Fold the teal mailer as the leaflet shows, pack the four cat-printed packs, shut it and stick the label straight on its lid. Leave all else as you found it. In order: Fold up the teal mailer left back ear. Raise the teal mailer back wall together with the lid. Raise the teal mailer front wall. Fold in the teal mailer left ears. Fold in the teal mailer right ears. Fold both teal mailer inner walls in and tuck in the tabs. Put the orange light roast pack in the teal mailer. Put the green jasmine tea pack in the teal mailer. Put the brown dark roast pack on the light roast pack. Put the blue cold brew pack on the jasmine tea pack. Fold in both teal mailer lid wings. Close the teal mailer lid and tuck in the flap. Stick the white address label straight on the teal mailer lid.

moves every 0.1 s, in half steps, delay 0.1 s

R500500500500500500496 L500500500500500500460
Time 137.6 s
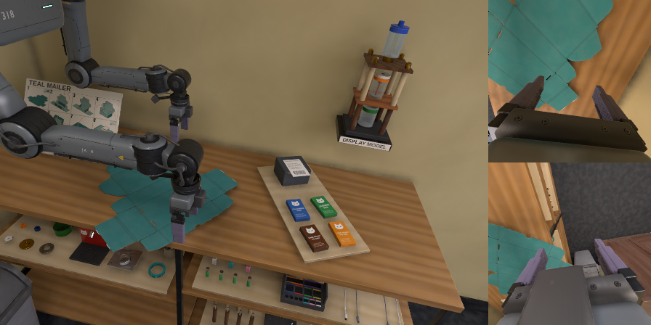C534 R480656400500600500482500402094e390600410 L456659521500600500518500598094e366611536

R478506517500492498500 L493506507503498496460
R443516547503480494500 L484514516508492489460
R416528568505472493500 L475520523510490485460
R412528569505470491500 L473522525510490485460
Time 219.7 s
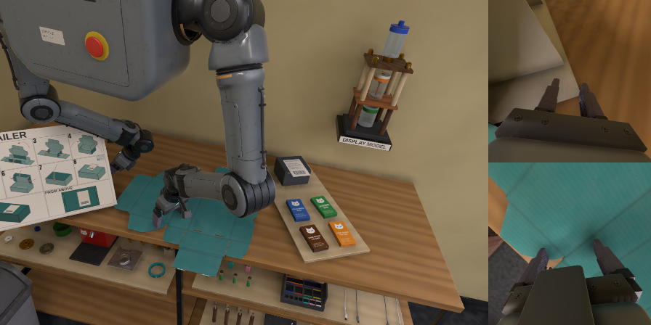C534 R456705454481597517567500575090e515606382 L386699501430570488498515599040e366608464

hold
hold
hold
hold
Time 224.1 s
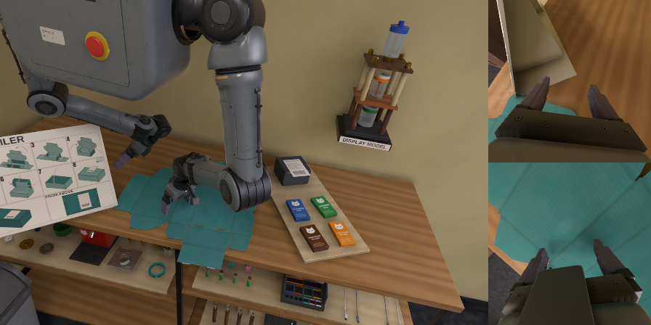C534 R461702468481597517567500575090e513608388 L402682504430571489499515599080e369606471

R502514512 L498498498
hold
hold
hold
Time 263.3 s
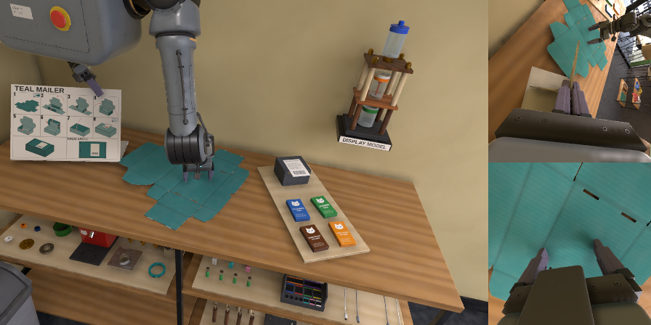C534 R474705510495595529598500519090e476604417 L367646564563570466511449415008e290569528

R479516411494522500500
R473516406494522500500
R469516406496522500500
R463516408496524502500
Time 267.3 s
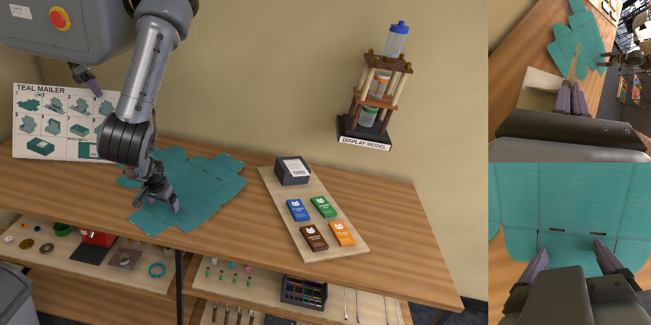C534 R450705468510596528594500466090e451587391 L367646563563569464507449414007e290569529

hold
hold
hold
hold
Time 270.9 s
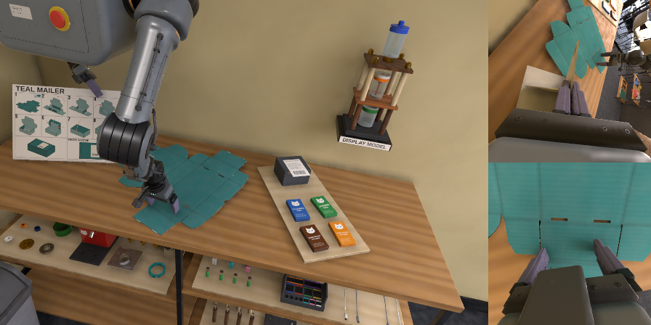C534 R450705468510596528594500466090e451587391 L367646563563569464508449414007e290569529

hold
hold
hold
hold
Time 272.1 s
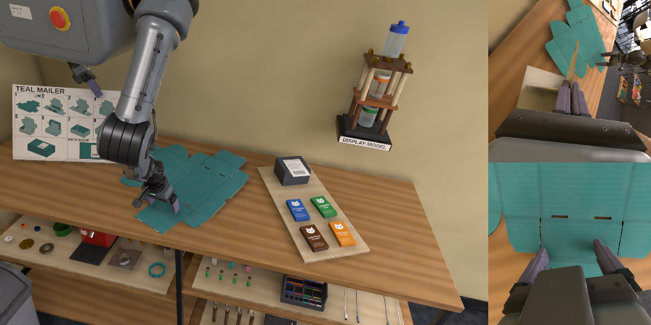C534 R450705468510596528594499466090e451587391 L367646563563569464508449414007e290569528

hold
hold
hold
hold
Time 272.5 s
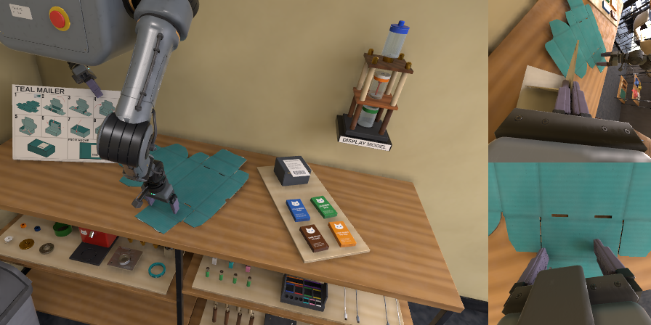C534 R450705468510596528594500466090e451587391 L367646563562569464508449414007e290569529

hold
hold
hold
hold
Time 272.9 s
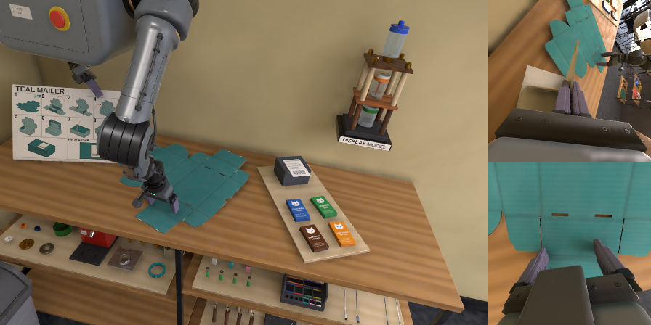C534 R450705468510596528594500466090e451587391 L367646563562570464508449414007e290569529

hold
hold
hold
hold
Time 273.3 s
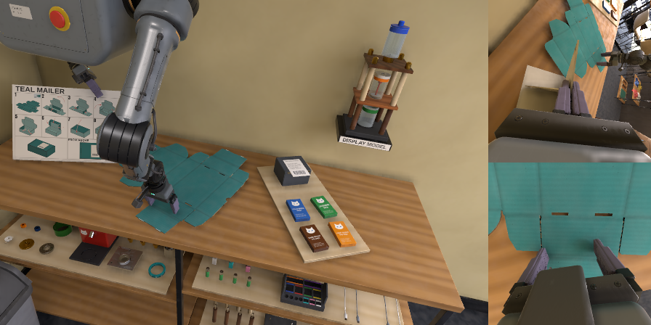C534 R450705468510596528594500466090e451587391 L367646563562570464508449414007e290569529

hold
hold
hold
hold
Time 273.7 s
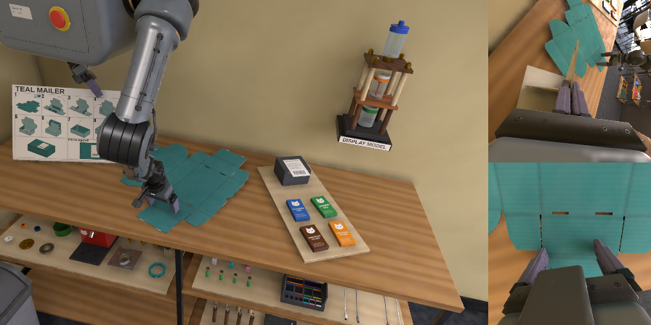C534 R450705468510596528594499466090e451587391 L367646563562569464508449414007e290569528

hold
hold
hold
hold
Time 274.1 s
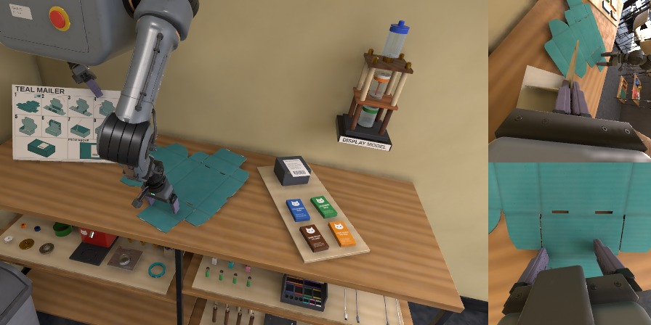C534 R450705468510596528594500466090e451587391 L367646563562569464508449414007e290569529

hold
hold
hold
hold
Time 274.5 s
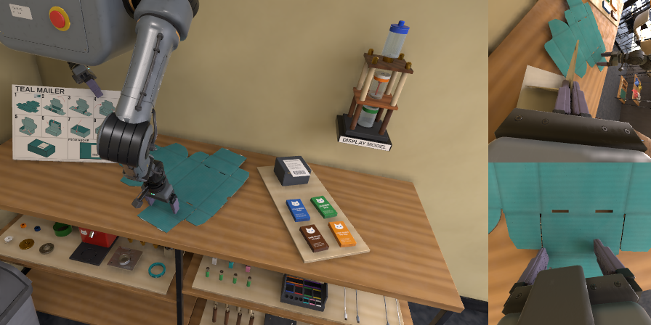C534 R450705468510596528594500466090e451587391 L367646563562569464508449414007e290569528

hold
hold
hold
hold
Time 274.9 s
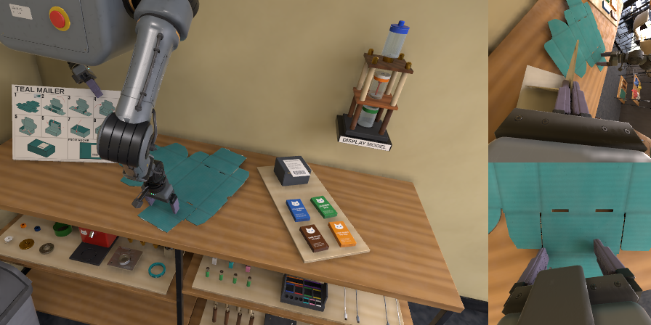C534 R450705468510596528594500466090e451587391 L367646563562569464508449414007e290569529

hold
hold
hold
hold
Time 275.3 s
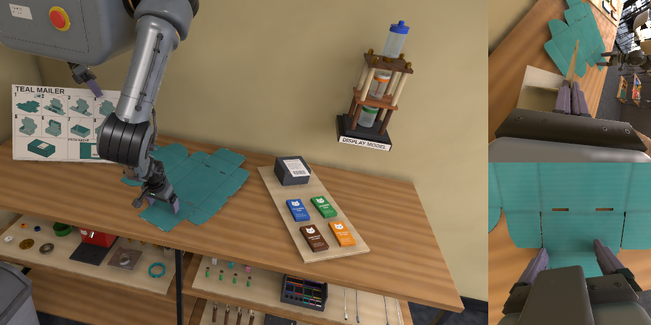C534 R450705468510596528594500466090e451587391 L367646563562569464508449414007e290569529

hold
hold
hold
hold
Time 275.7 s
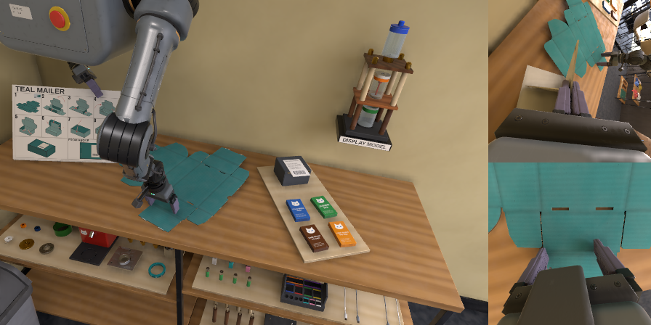C534 R450705468510596528594500466090e451587391 L367646563562570464508449414007e290569528

hold
hold
hold
hold
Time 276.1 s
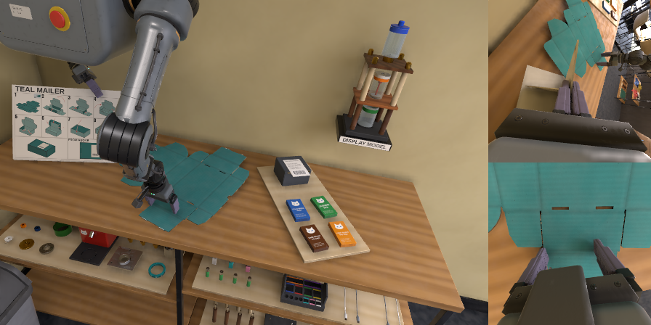C534 R450705468510596528594500466090e451587391 L367646563562570464508449414007e290569528

hold
hold
R500482500 L502500502500502500500
R502462506500500500460 L506500502500506500500e509496514
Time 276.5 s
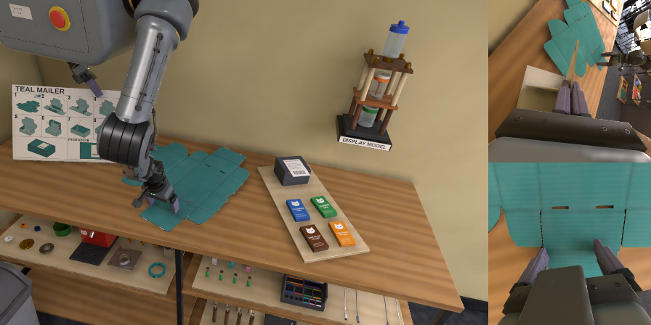C534 R450704468510596528594499466090e451587391 L367646563562570464508449414007e290569528

R511442529498502502460 L508498504500508500500e513492521
R521432557498504506460 L508500506500508500500e513492521
R532452586496504508500 L508500504500508500500e513494519
R539482604495504510460 L508500504500506500500e511494517
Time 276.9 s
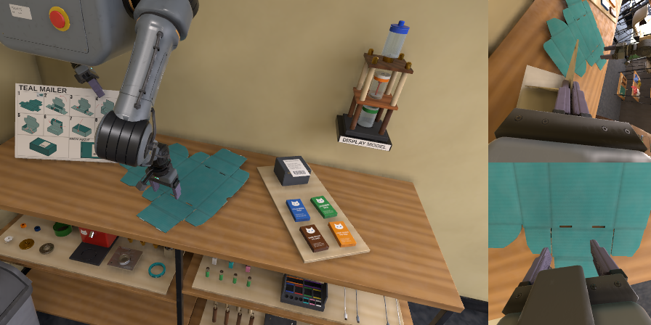C534 R453692477508596526594502465070e451585389 L369646564561570461504449414007e293568532

R538494614495506512460 L504498502500504498500
R538498610493506512460
R538498608493506510460
R540498608493506510465 L500500500500502500500
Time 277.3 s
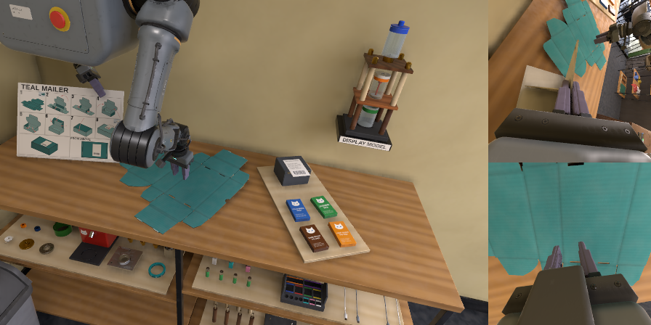C534 R461690501501598521592507461027e451598405 L370646564560569460502449414007e294567534

R538498610495506512500
R538500612495506512500
R538504610493506510500
R540506608493506510500
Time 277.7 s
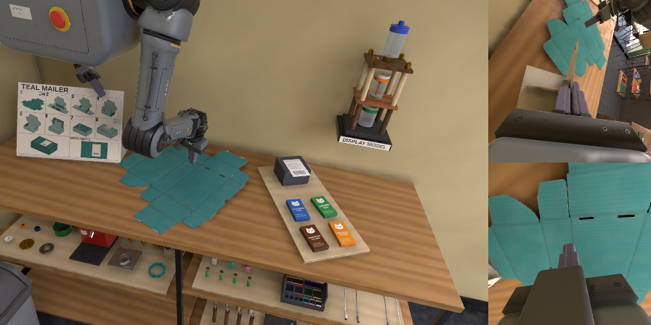C534 R470691526494598517589513456000e449608430 L370646564560570460502449414007e294567534

R540508608495506510500
R538510608495506510500
R538512608495506510500
R539512606495506510500
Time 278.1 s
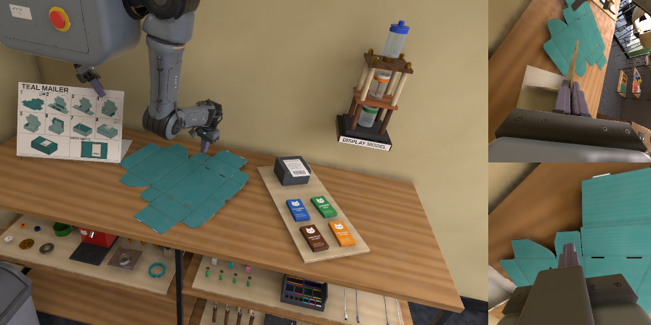C534 R478693550487598513585518451000e455610459 L370646564560570460502449414007e294567534

R530508582496504508500
R519504553498504504500
R509504522498502502500
R504502506
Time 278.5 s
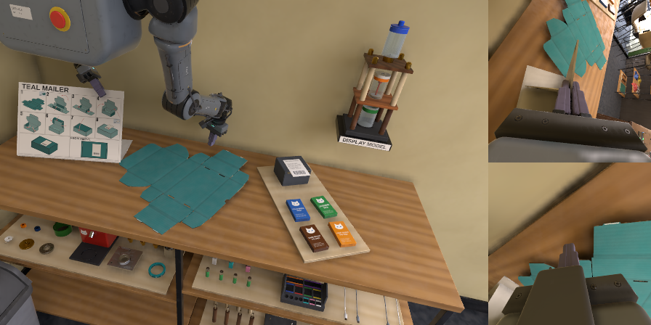C534 R484694566482598511583521448000e464605481 L370646564560569460502449414007e294568534

hold
hold
hold
hold
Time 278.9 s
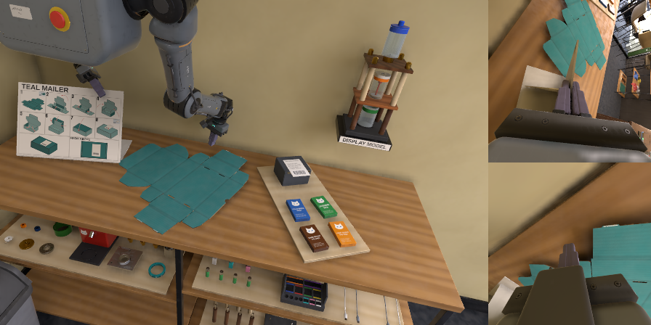C534 R484695566482598511583521448000e465604483 L370646564560570460502449414007e294567534

hold
hold
hold
hold
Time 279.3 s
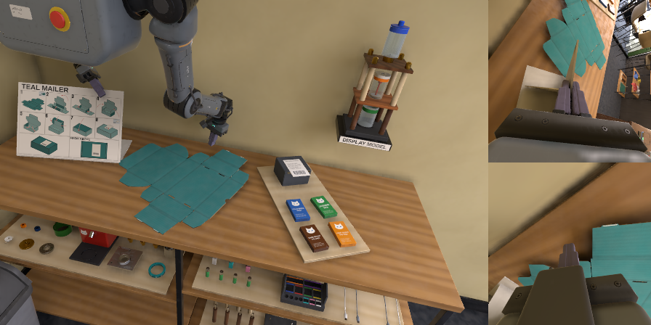C534 R484695566482598511583521448000e465604483 L370646564560569460502449414007e294567534

hold
R500534494 L500502500
R503566490500502500500 L500506500
R505556490 L500508500e500490506
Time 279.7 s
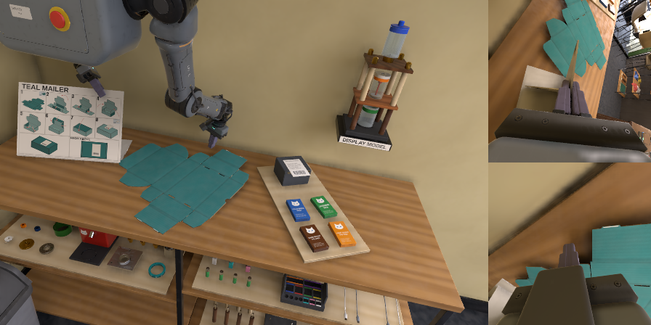C534 R484700565482598510583521448000e466603484 L370646564560570460502449414007e294568534

R506528496 L500512500
R516512491
R527504477
R534500456500506500500
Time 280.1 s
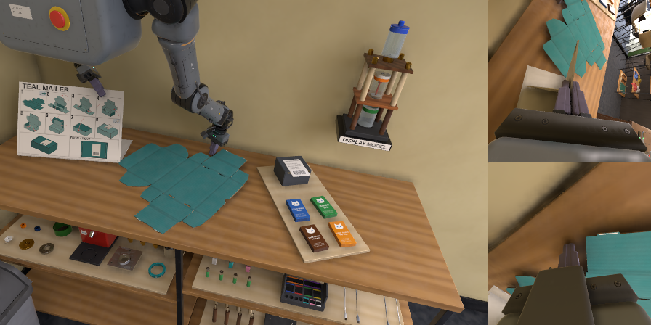C534 R487706563482598511582521447000e470602486 L370646565560569460502449414007e294566535

R533500438500512500500 L500512496
R527502433500516500500
R527500435500518498500
R525498437500518498500
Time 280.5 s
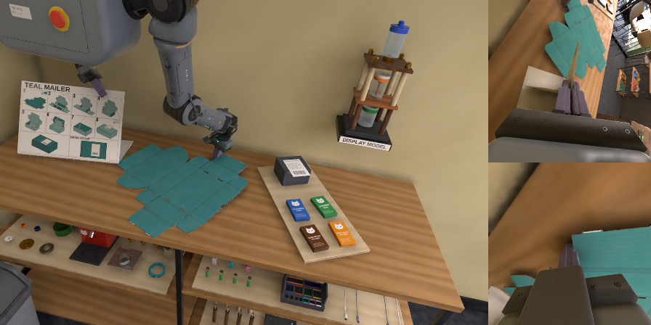C534 R490706552482598513577522440000e466606477 L371646564560569459500448414007e295566536

R525498435498516498500
R525498437498516496500
R525498437498518496500
R523500433498520498500
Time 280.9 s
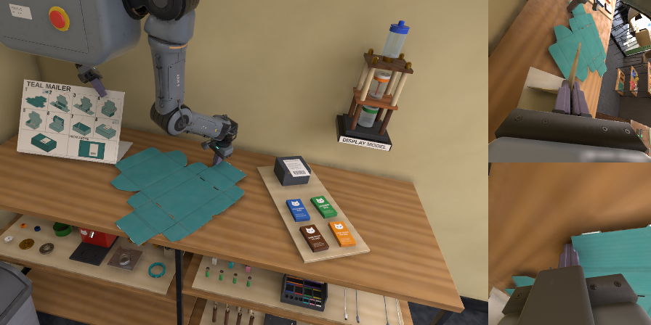C534 R491706540484598515570522432000e459609465 L371646564560568457499448415008e295566536

R521500433498520498500
R522498431498518496500
R520498431498520496500
R518500429498520496500e481500447
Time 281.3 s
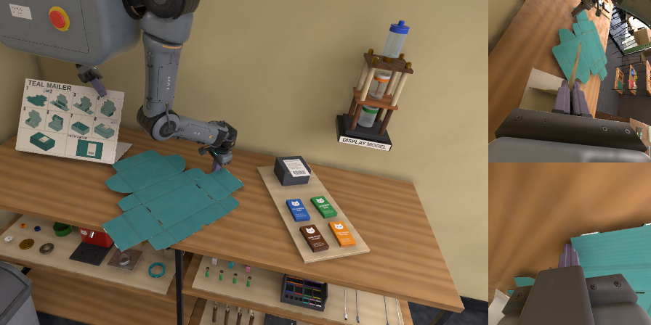C534 R492706528485597517562522425000e452610457 L371646564559567456497447415009e296567537

R516500429498520496500e493500440
R514502427498520496500e495498438
R510502428498520498500e493496440
R508500428498520498500e495494440
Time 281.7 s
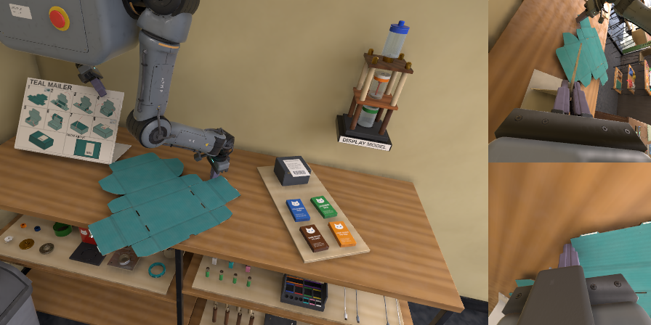C534 R490706514488597519550523417000e447609442 L371646563560566455496446416010e297567537

R506500428496520498500e495492440
R504502428496518496500e491488441
R500502428498518496500e489486441
R496502428498520498500e489484443
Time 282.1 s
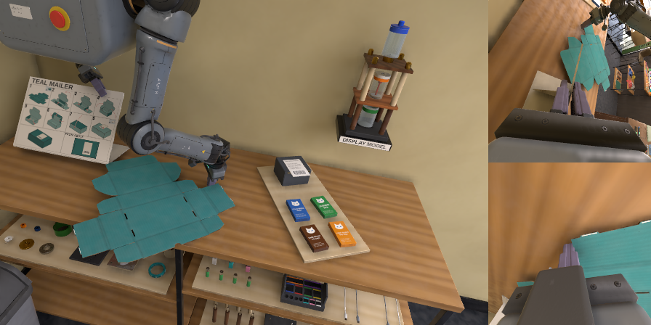C534 R488706502490597520540522411000e445606430 L371645563560566455496446416013e297567537

R496502428496520498500e493482442
R494502432496518498500e501480438
R492502431498518498500e495478442
R488504429496520498500e485476449
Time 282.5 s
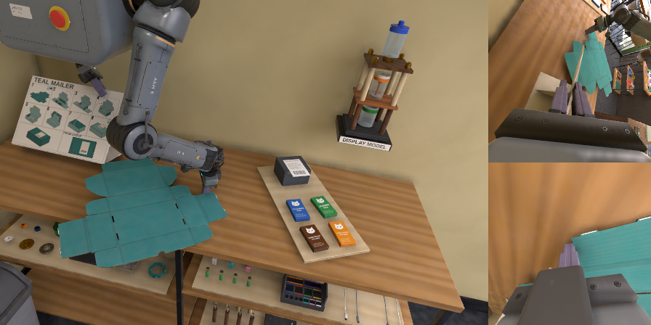C534 R484705492492597521531522408000e444604421 L371646563560566455496446416015e297567537

R485504433496518498500e493476450
R496504454496512498500e502484464
R507502474
hold
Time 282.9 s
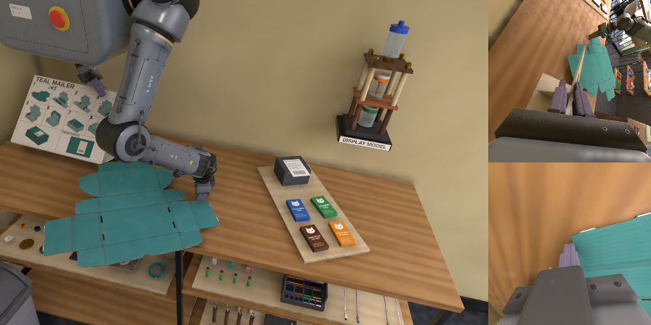C534 R480706483494597522522523405000e442599412 L371646563560566455497446416017e297567537

hold
hold
hold
hold
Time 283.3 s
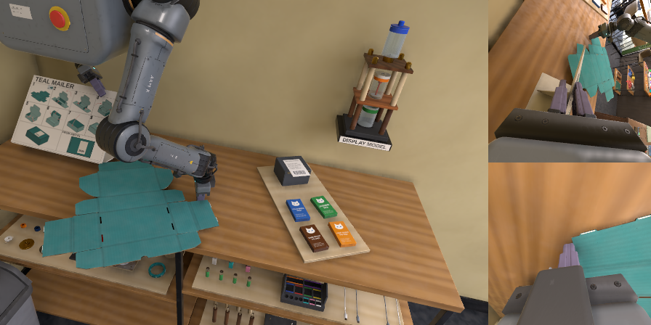C534 R481706483494598521522522405000e442599412 L371646563560566455497446416016e296566537

hold
hold
hold
hold
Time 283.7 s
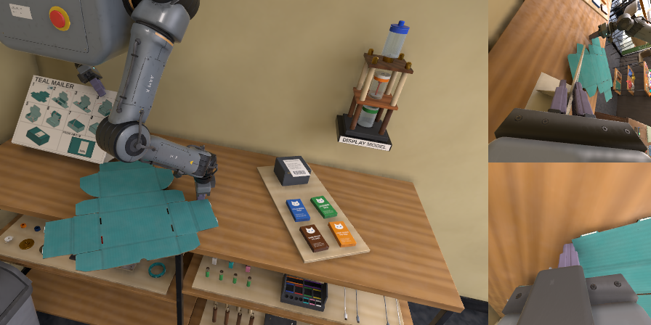C534 R481706483494598521522522405000e442599412 L371646563560566455497446416015e296566537

hold
hold
hold
hold
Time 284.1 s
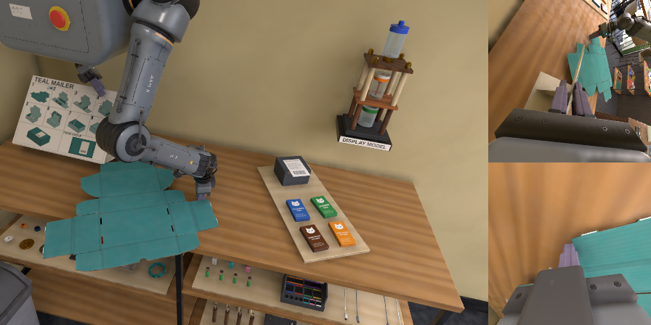C534 R481706483494598521522522405000e442599412 L371646563560566455496446416015e296566537

hold
hold
hold
hold
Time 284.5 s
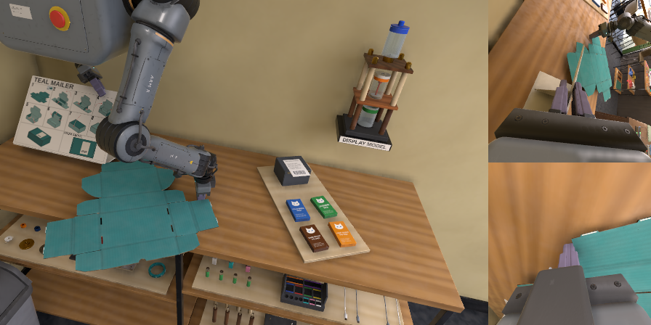C534 R481706482495598521522521405000e442599412 L371646564560566456496447416014e296566537

hold
hold
hold
hold
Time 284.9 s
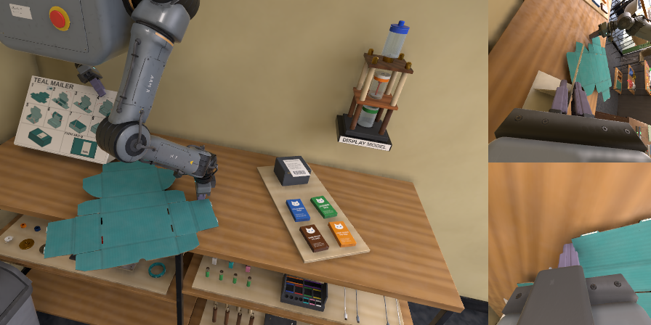C534 R481706483495598521522522405000e442599412 L370646564560566456496447415013e296566537

hold
hold
hold
hold
